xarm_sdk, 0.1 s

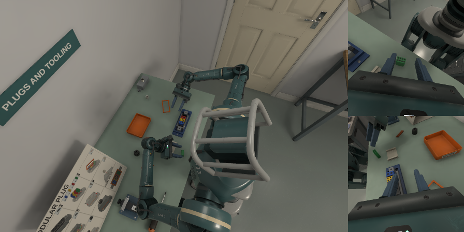R 340 -342 114, 13 80 -58, 99 -16 -1, 42. L 231 -84 88, -73 -27 -62, -36 93 2, 50. Base. Camera 162 270 1096, 15 -48 -86, -95 -32 2
right.set_servo_cartesian([340.1, -342.2, 113.9, -179.4, -54.3, 80.2])
right.set_gripper_position(323)
left.set_servo_cartesian([231.2, -83.8, 88.2, 178.5, -51.3, -157.9])
left.set_gripper_position(385)
base.move(0.0, 0.0, 0.0)

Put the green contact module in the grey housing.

right.set_servo_cartesian([340.1, -342.2, 114.1, -179.4, -54.4, 80.2])
left.set_servo_cartesian([229.2, -92.0, 68.4, 179.0, -50.5, -161.2])
base.move(-0.1, -0.1, 0.0)
